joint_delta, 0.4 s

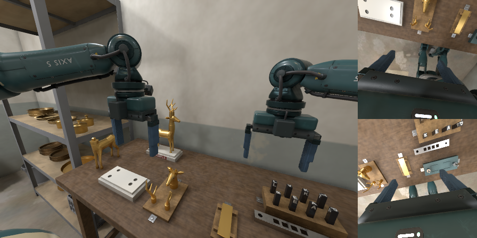R joints 125 11 -102 69 -56 98 -123, 480 -31 1050, 0 0 -100, 0 -100 0, 110. L joints -9 125 45 112 -44 103 -135, 309 280 1091, 0 0 -100, 0 -100 0, 110. Torso joints 256. Base. Head 29 15. Camera 112 45 1234, 85 47 -26, 48 -88 0

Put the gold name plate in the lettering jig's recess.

R501503500503500499501500 L501502501501501500501500 B547533515
